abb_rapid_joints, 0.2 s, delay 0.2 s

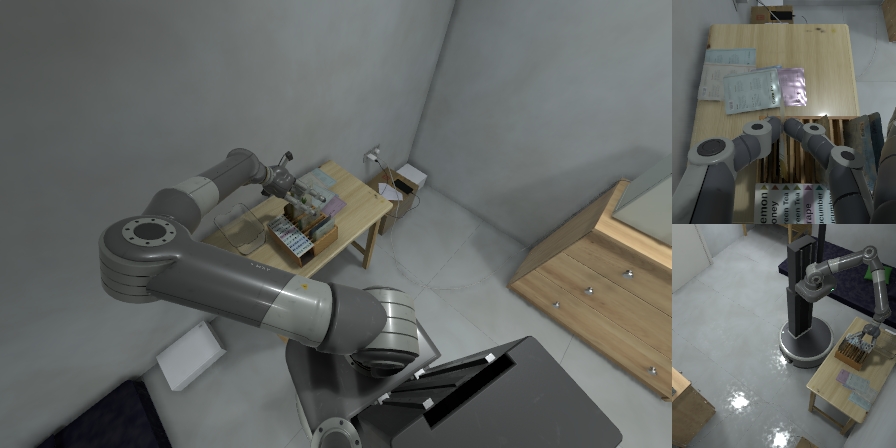R joints -58 65 -68 103 17 45 146, 647 -60 238, 18 -61 -77, -97 -24 -4, 0, tips 0 -13 176, 30 115 165, 0 10 180, -30 117 163. Torso joints 773. Base. Head -28 55. Camera 4 123 932, 51 -27 -82, -47 -88 0
MoveAbsJ [-58.2,65.3,-67.7,103.0,17.5,44.9,146.3], vmax, fine, tool0;
g_MoveTo 0.0;
Set_thumb [0.0,-12.8,176.5];
Set_index [30.3,115.0,165.1];
Set_middle [0.0,9.6,180.2];
Set_ring [-30.3,117.5,163.0];
Set_torso [773.2];
Set_base [0.0,0.0,0.0];
Set_head [-27.9,54.9];

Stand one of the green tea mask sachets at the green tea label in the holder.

MoveAbsJ [-59.4,66.8,-66.7,103.7,19.0,43.9,147.7], vmax, fine, tool0;
Set_thumb [0.0,-8.8,174.9];
Set_index [30.3,120.8,160.9];
Set_middle [0.0,2.0,176.9];
Set_ring [-30.3,116.8,162.8];
Set_base [0.1,0.0,0.0];
Set_head [-27.9,55.0];
